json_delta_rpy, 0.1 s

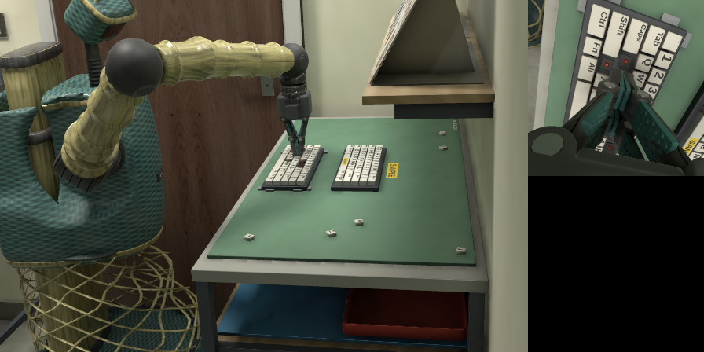R 623 -145 47, 2 5 -100, 100 -8 1, 0. Base. Camera 805 -1936 600, -14 93 -33, 99 13 -7

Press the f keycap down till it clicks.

{"arm": {"position": {"x": 0.0, "y": 0.1, "z": -0.3}}}
